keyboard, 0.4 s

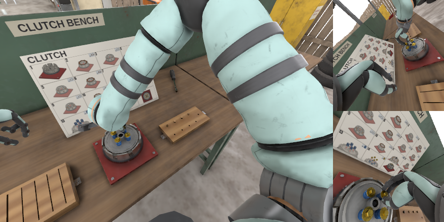R -143 427 331, 0 100 0, -10 0 100, 12, tips 8 28 103, 22 50 104, 6 55 106. L -363 329 210, 1 100 1, -39 1 -92, 5, tips 13 -27 105, 13 -52 106, 6 -37 62. Base. Head -29 41. Camera 551, 4 71 70, 100 -5 0

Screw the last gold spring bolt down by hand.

R> d1 w1 q47 z4 thumb 4 -2 1 index -1 3 1 middle 0 -1 -1 L> d1 w1
